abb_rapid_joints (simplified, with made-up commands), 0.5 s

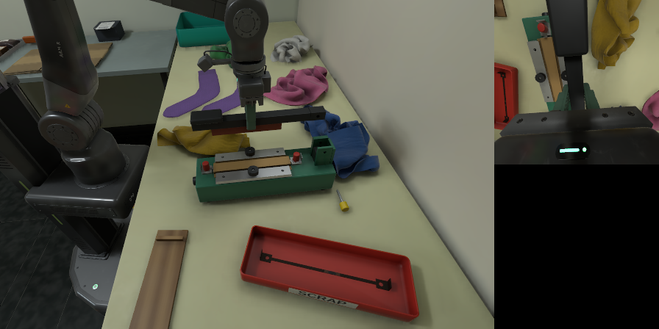R joints -6 26 81 0 73 -5, 539 -13 160, 0 0 -100, -20 98 0, 26. Torso joints 329. Base. Camera 597 -527 529, -10 70 -71, 99 10 -4
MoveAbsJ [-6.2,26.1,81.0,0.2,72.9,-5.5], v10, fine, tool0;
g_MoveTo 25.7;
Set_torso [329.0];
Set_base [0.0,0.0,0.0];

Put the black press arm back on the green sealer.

MoveAbsJ [1.1,29.5,79.4,-0.2,71.1,-12.6], v150, fine, tool0;
g_MoveTo 0.3;
